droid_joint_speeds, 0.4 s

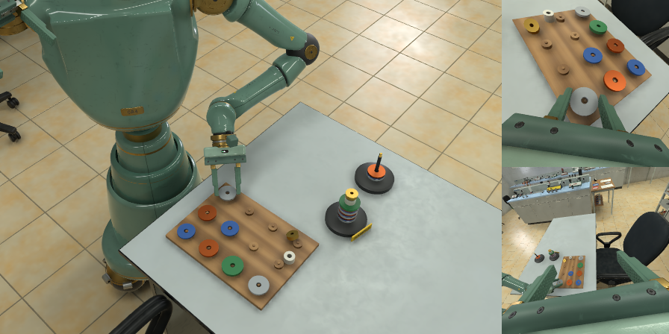R joints 94 54 -38 130 -116 91 3, 412 -131 580, 59 65 -48, 75 -66 4, 110. L joints 5 55 -62 127 -5 -71 -79, 338 220 37, 72 -6 -69, -8 -100 1, 48. Torso joints 348. Base. Camera 1210 119 1106, -66 12 -74, 19 98 0

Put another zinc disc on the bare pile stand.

[0.00, 0.00, 0.00, 0.00, 0.00, 0.00, 0.00, 0.00, 0.04, 0.26, 0.27, 0.24, 0.42, -0.21, 0.11, 0.66, 0.000, 0.000, 0.000, 0.000]
